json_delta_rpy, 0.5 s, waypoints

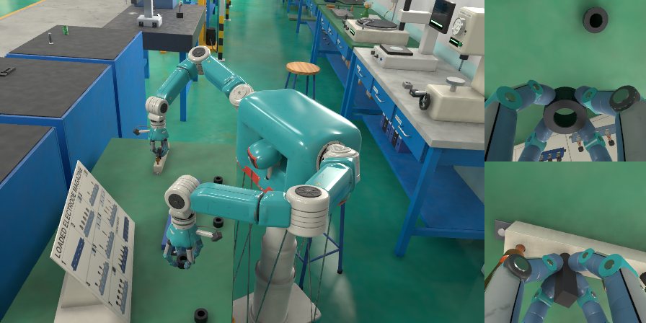R 322 -478 57, 0 2 -100, -87 -49 -1, 12, tips 0 -12 123, 13 0 123, 0 13 124, -13 0 123. L 513 239 154, 0 -1 -100, 0 100 -1, 29, tips 0 21 123, 21 0 122, 0 -22 123, -22 0 123. Base. Camera 820 982 936, -46 -73 -51, -87 50 7

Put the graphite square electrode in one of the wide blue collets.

{"right": {"position": {"x": -0.2, "y": -0.1, "z": 24.3}, "grip": 0.00, "thumb": {"thumb_x": 0.0, "thumb_y": 28.3, "thumb_z": -22.8}, "index": {"index_x": -38.8, "index_y": 0.0, "index_z": -34.9}, "middle": {"middle_x": 0.0, "middle_y": -38.9, "middle_z": -36.3}, "ring": {"ring_x": 37.9, "ring_y": 0.0, "ring_z": -34.3}}, "left": {"position": {"x": 0.0, "y": 0.0, "z": 0.3}, "grip": 0.11, "thumb": {"thumb_x": -1.0, "thumb_y": -18.0, "thumb_z": -9.0}, "index": {"index_x": -24.0, "index_y": -1.0, "index_z": -14.0}, "middle": {"middle_x": -4.0, "middle_y": 27.0, "middle_z": -15.0}, "ring": {"ring_x": 28.0, "ring_y": -1.0, "ring_z": -16.0}}}
